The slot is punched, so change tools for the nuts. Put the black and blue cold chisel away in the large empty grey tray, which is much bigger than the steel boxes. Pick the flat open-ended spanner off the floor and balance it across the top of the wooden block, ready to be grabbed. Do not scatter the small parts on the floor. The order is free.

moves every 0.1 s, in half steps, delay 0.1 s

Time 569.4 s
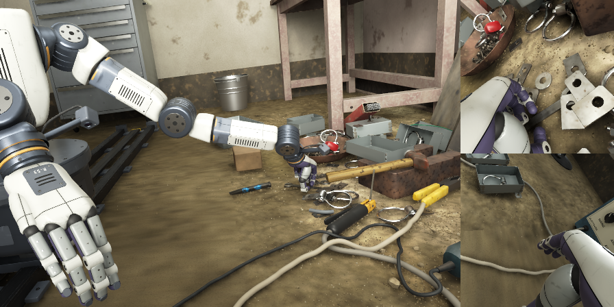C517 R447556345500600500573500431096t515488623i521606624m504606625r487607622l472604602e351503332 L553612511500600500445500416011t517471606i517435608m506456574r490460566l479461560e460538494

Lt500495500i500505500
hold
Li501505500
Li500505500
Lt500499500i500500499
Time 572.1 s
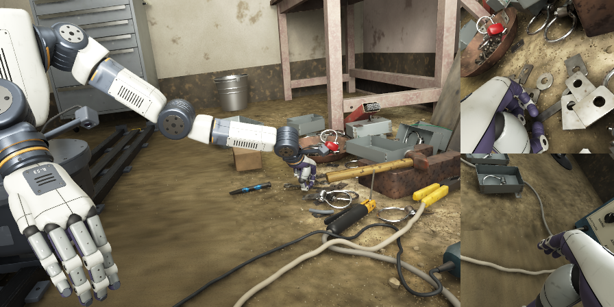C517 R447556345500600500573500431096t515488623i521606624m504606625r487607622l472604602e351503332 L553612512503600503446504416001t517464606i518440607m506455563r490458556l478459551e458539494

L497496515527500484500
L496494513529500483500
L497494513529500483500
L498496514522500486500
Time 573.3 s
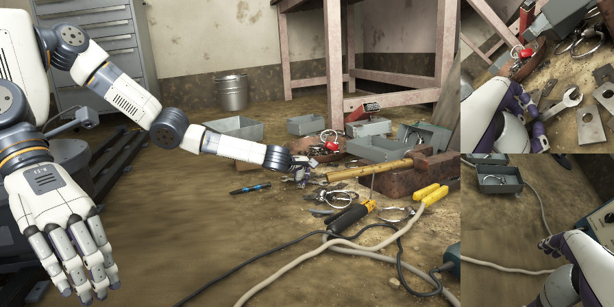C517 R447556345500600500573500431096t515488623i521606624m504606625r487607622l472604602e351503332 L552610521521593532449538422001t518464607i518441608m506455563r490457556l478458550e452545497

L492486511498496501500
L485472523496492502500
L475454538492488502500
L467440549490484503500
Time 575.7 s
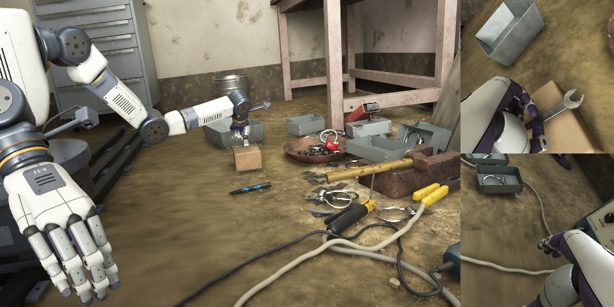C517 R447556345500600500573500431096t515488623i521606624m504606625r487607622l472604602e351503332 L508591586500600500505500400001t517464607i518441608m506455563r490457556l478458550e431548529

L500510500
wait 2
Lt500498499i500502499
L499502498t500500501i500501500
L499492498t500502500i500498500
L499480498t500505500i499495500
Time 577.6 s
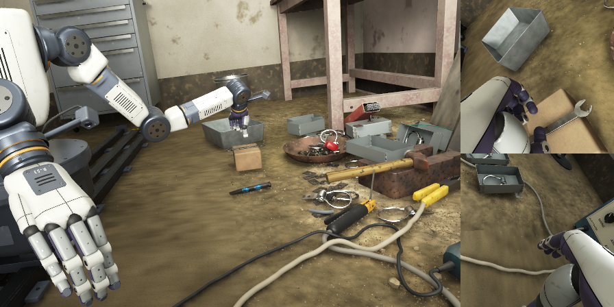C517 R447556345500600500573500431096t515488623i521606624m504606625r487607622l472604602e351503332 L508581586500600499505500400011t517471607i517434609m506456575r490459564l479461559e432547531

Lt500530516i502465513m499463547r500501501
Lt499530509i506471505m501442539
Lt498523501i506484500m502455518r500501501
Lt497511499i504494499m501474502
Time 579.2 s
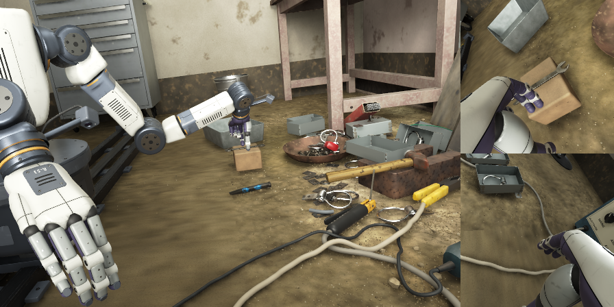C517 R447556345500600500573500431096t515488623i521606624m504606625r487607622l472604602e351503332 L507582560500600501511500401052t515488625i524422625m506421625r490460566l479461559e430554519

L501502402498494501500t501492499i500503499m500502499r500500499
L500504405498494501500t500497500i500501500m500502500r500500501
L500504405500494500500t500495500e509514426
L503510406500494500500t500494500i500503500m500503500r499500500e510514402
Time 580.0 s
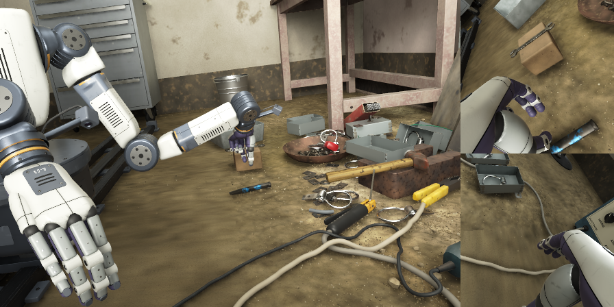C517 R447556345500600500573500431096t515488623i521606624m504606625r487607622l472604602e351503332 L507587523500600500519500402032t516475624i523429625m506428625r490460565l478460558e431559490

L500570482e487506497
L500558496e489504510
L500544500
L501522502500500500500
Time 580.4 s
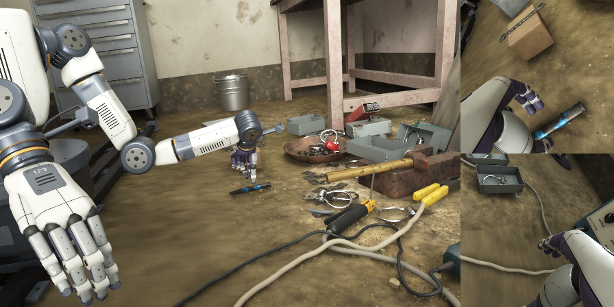C517 R447556345500600500573500431096t515488623i521606624m504606625r487607622l472604602e351503332 L507599519500600500520500402042t515482624i524425625m506425625r490460566l478461560e429560487

hold
L500500500
hold
hold
L499512503t500494500i500504501m500505500
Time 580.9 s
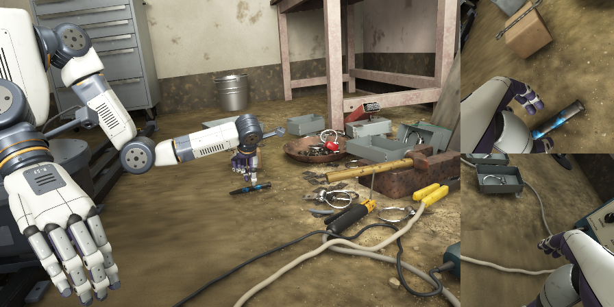C517 R447556345500600500573500431096t515488623i521606624m504606625r487607622l472604602e351503332 L507601519500600500520500402042t515482624i524425625m506425625r490460566l478461560e429560487

L498522505498500501500
L498526505t500494500i500504500m500505500
L499522503t500495500i500506500m500505500
L500520500t500496500i500506500m500505500
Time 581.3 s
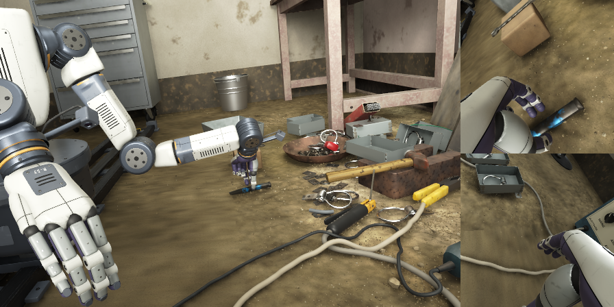C517 R447556345500600500573500431096t515488623i521606624m504606625r487607622l472604602e351503332 L507605520500600500520500402031t515476624i524429626m506430625r490460566l478461560e429560487

L500520500t500496500i500505500m500505500
Lt500496500i500506500m500505500
Lt500496500i500506500m500505500
Lt500495500i500506500m500505500
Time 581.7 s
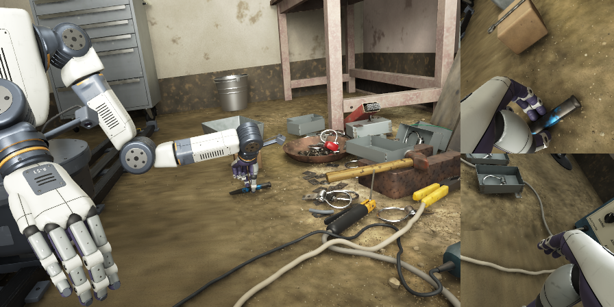C517 R447556345500600500573500431096t515488623i521606624m504606625r487607622l472604602e351503332 L507608520500600500520500402021t515472625i524435626m506436626r490460566l478461560e429560487

Lt500500499i500508499m500506500
Lt500501500i500508499m500506500
Li500508499m500500499
Lt500493499i499503499m500502499
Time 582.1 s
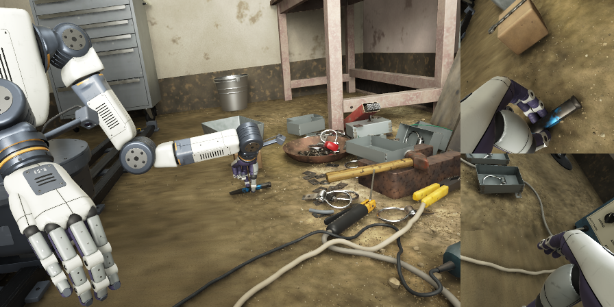C517 R447556345500600500573500431096t515488623i521606624m504606625r487607622l472604602e351503332 L507608520500600500520500402016t515472624i524441626m506441626r490460566l478461560e429560488

Lt502481494i498506497m500506496r500500498l501500498
Lt503471489i497511495m499512494r500500497
Lt503471488i497514494m499514493l501500497
Lt503473489i497515494r500500497l501500497
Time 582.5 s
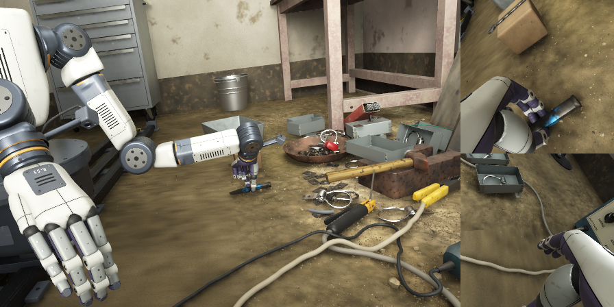C517 R447556345500600500573500431096t515488623i521606624m504606625r487607622l472604602e351503332 L507608520500600500520500402012t515468624i524441626m506441625r490460564l479461558e429560488

Lr500500497
Lr500500497l501500498
Lr500500497l500500498
hold
L499496498r500499497l500500498
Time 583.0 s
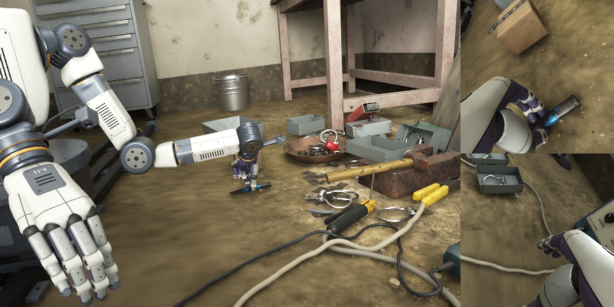C517 R447556345500600500573500431096t515488623i521606624m504606625r487607622l472604602e351503332 L507608520500600500520500402012t515468624i524441626m506441625r490460560l479461554e429560488

L499486498
L500470500t502474490r500499498l500499498
L501454502
L503436501
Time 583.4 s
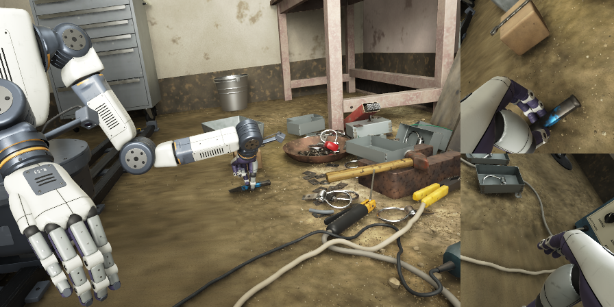C517 R447556345500600500573500431096t515488623i521606624m504606625r487607622l472604602e351503332 L506604520500600500520500402012t515468624i523441626m506441625r490460558l479460552e428560487

L503418501r500499499l500499499
L503404501
L501400502e522490486
L500410500r499499499l500499499e526488475
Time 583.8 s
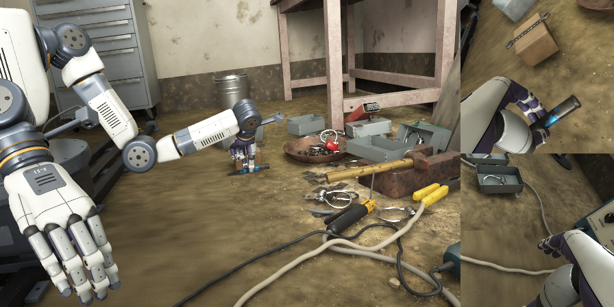C517 R447556345500600500573500431096t515488623i521606624m504606625r487607622l472604602e351503332 L507589520500600500520500402012t515468624i523441626m506441625r490459557l478459551e430559487

L500424500e525486467
L500450500e518488475
L500476500e508494485
L500494500
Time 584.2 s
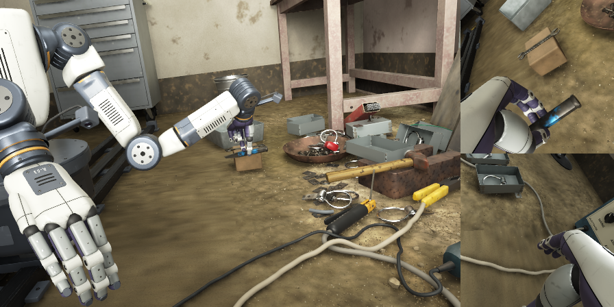C517 R447556345500600500573500431096t515488623i521606624m504606625r487607622l472604602e351503332 L507576520500600499520499402012t515468624i523441626m506441625r490458556l478458551e435557482

hold
hold
B498501500
B494506500
B487513500
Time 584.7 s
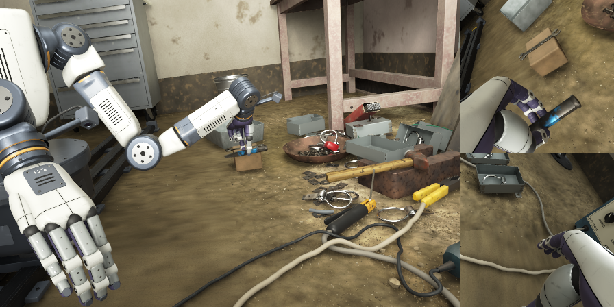C517 R447556345500600500573500431096t515488623i521606624m504606625r487607622l472604602e350503332 L507575521500600500520500402012t515468624i523441626m506441625r490458556l478458551e435557482

B479521500
B473527500
B467533500
B461538499
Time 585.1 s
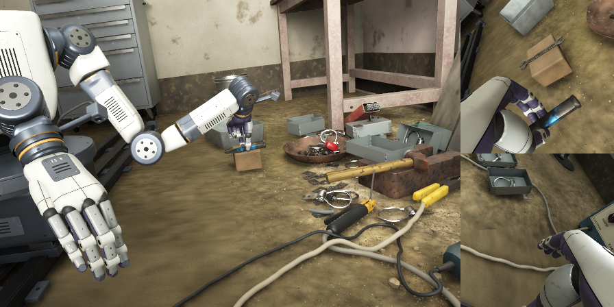C517 R447556356500600500573500431096t515488623i521606624m504606625r487607622l472604602e350503343 L507576531500600500520500402012t515468624i523441626m506441625r490458556l478458551e435557492

B457542499
B454546500
B451548500
B449550500
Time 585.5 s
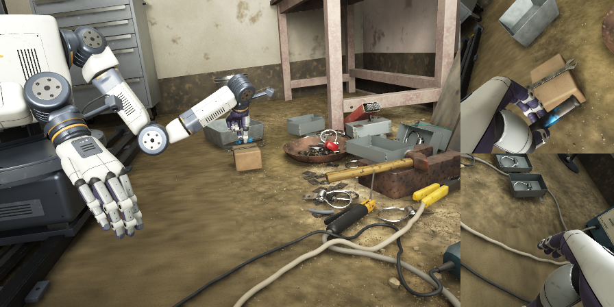C517 R446556384500600500573500431096t515488623i521606624m504606625r487607622l472604602e349503368 L506576559500600500520500402012t515468624i523441626m506441625r490458556l478458551e434557517

B448551499
B449550500
B451548500
B453546500
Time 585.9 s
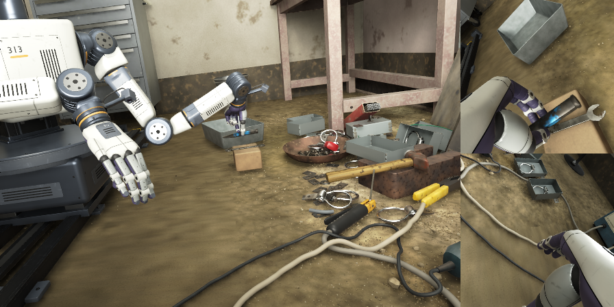C517 R444556414500600500572500431096t515488623i521606624m504606625r487607622l472604602e348503397 L505575589500600500520500402012t515468624i523441626m506441625r490458556l478458551e433557547

B456543499
B462538499
B467533500
B472527500
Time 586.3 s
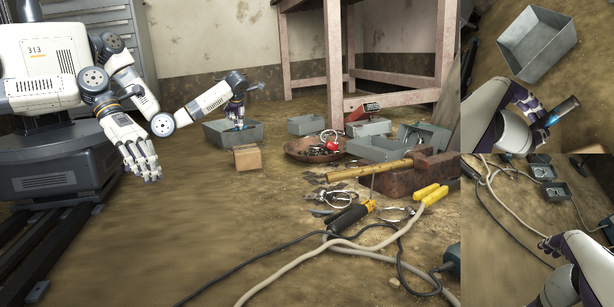C517 R443556438500600500572500431096t515488623i521606624m504606625r487607622l472604602e347503423 L504576613500600499520500402012t515468624i523441626m506441625r490458556l478458551e432557572

B478521500
Lt502474490m499515493r500499500 B486514500
B493507500
hold
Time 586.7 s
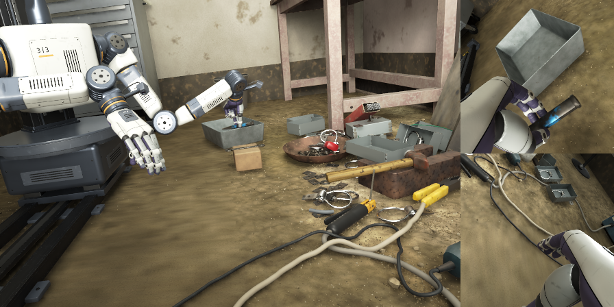C517 R443556450500600500572500431096t515488623i521606624m504606625r487607622l472604602e346503437 L503576625500600499520500402012t515468624i523441626m506442625r490458556l478458551e432557586

hold
hold
hold
L498498517
L496498536500502500500
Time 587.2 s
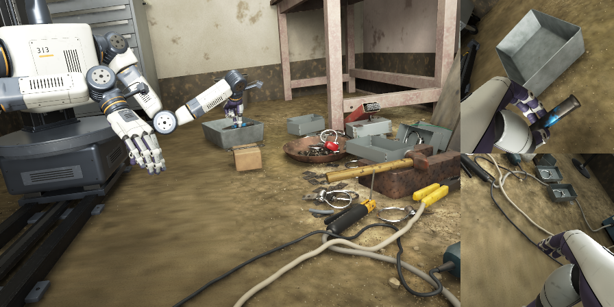C517 R443556450500600500572500431096t515488623i521606624m504606625r487607622l472604602e346503437 L503576624500600500520500402012t515469624i523441626m505442625r490457556l478458551e432557586

L492496563e503500514
L490496582500504500500e507496501
L487498601500504500500e511494508
L485498611502506499500
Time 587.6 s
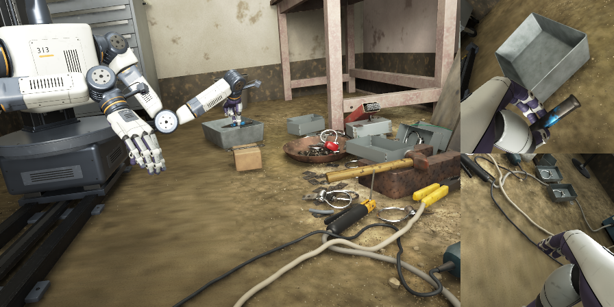C517 R443556450500600500572500431096t515488623i521606624m504606625r487607622l472604602e346503437 L502575635500600499519499402012t515469624i523441626m505442625r490457556l478458551e432556588

L484498617502506499500
L485496618
L486496620500504500500t501474490i498514495
L485496618502506499500
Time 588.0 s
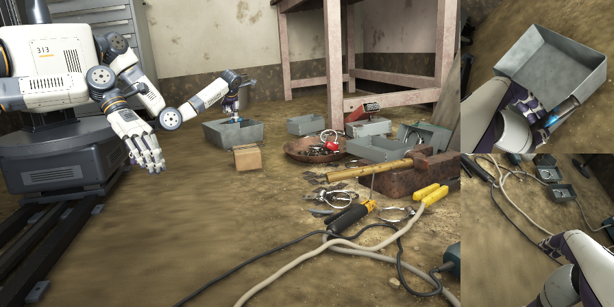C517 R443556450500600500572500431096t515488623i521606624m504606625r487607622l472604602e346503437 L500575657500600500515500401012t515469624i523441626m505442625r490457556l478458551e434556597

L486498616502506499500
L486498616502504499500
L485500618500504500500
L485508614502506499500
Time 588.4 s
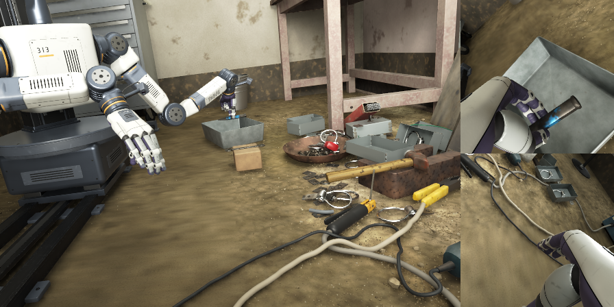C517 R443556450500600500572500431096t515488623i521606624m504606625r487607622l472604602e346503437 L498575677500600500512500401012t514469624i524442626m505442625r490457556l478458551e435553611

L488534599e486484568
L490562577502504499500e479490556
L494586548e479498533
L497596520
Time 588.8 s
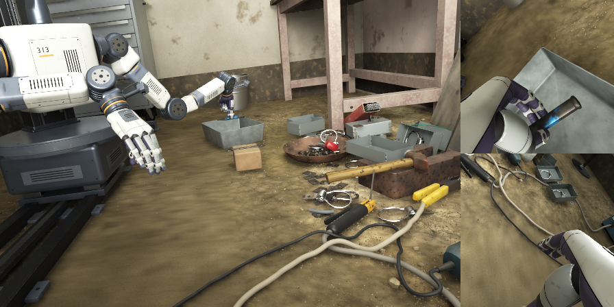C517 R443556450500600500572500431096t515488623i521606624m504606625r487607622l472604602e346503437 L496579698500600500509500400012t514469624i524442626m505442625r490457556l478458551e434550624

L499594503
L499582498
L499558498
L499540498
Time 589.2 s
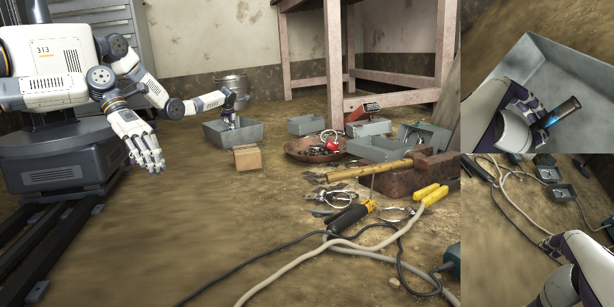C517 R443556450500600500572500431096t515488623i521606624m504606625r487607622l472604602e346503437 L495599703500600500508500400012t514469624i524442626m505442625r490457556l478458551e432550625

L500526500
L500522500
L500512500
Lm500515492
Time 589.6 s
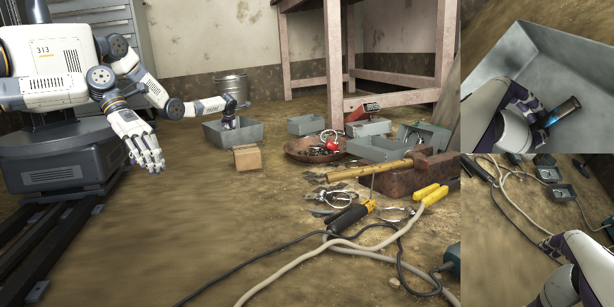C517 R443556450500600500572500431096t515488623i521606624m504606625r487607622l472604602e346503437 L495606703500600500508500400012t514469624i524442626m505442625r490457556l478458551e432550626

hold
hold
hold
Lt501480493i498510496m500512494
L500498500t500493498i499503499m500504498
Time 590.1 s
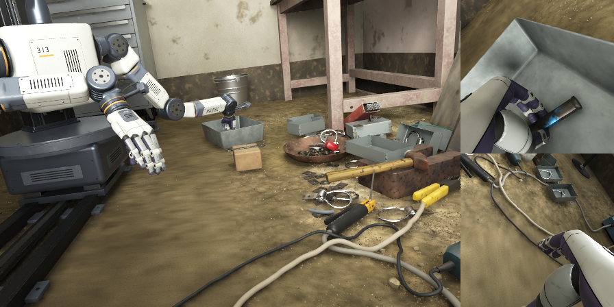C517 R443556450500600500572500431096t515488623i521606624m504606625r487607622l472604602e346503437 L495607703500600500508500400012t514469624i524442626m506442625r490457556l478458551e432550626

Lt500501500i500499500m500499500
L500494500t500503500i500496500m499497500
L500486500t500504500i500495500m499495500
L500476500t501511500i500486500m500486500r500502504l501501504
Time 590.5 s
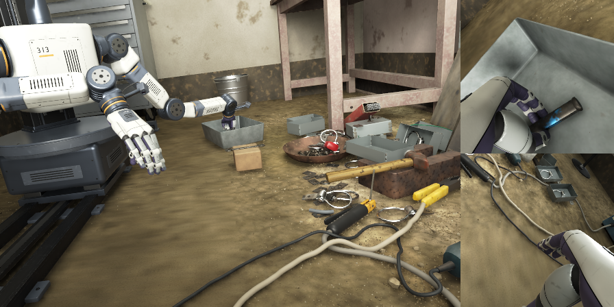C517 R443556450500600500572500431096t515488623i521606624m504606625r487607622l472604602e346503437 L495606703500600500508500400016t514472624i524440626m506440625r490457556l478458551e432550626

L500470500i500488500m500488500r500501504l500501503
L500462500t501504500i500492500m501492500r500502507l501502506
L500448500l500501502
L500430500r500500504l501502503
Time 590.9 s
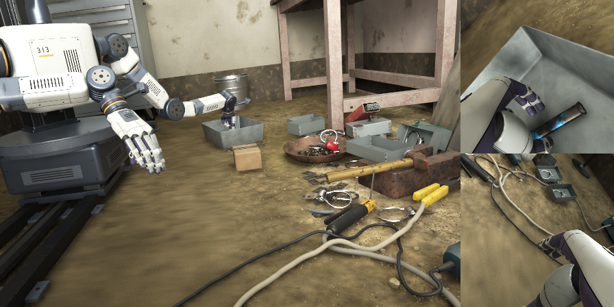C517 R443556450500600500572500431096t515488623i521606624m504606625r487607622l472604602e346503437 L495602703500600500508500400038t515481624i524428626m506428625r490459559l478459554e432550625

L500412500r500500502l501501503
L501400502r500500502
L501400502r500500502
L500408500l500500501
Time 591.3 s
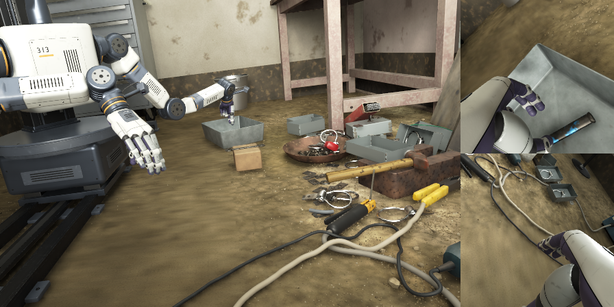C517 R443556450500600500572500431096t515488623i521606624m504606625r487607622l472604602e346503437 L495585703500600501508501400037t515479624i524427626m506427625r490459565l479461558e433550625

L500426500r500500501
L500446500
L501470502
hold
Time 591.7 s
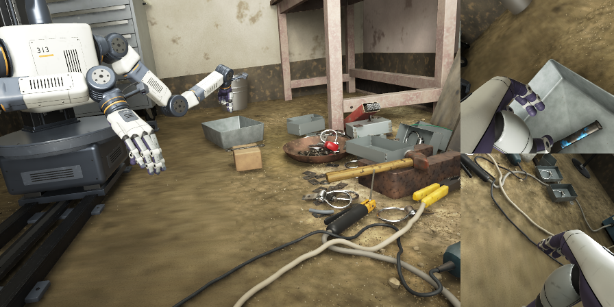C517 R443556450500600500572500431096t515488623i521606624m504606625r487607622l472604602e346503437 L495570703500600500508500400037t515479624i524427626m506427625r490459566l479462559e436547627

L500500500
hold
hold
hold
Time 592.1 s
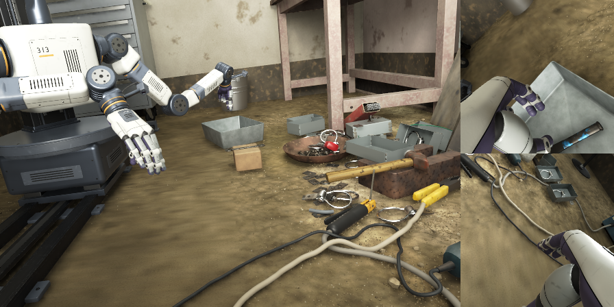C517 R443556450500600500572500431096t515488623i521606624m504606625r487607622l472604602e346503437 L495568703500600500508500400037t515479624i524427626m506427625r490460566l479462559e436547627

hold
hold
hold
hold
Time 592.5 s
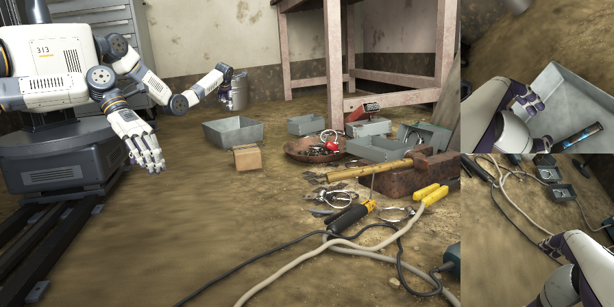C517 R443556450500600500572500431096t515488623i521606624m504606625r487607622l472604602e346503437 L495568703500600500508500400037t515479624i524427626m506427625r490460566l479462559e436547627

hold
hold
hold
hold
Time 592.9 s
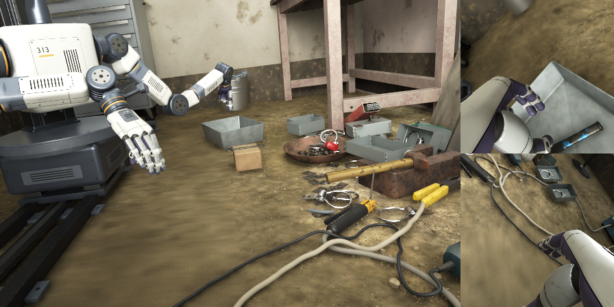C517 R443556450500600500572500431096t515488623i521606624m504606625r487607622l472604602e346503437 L495568703500600500508500400037t515479624i524427626m506427625r490460566l479462559e436547627

done
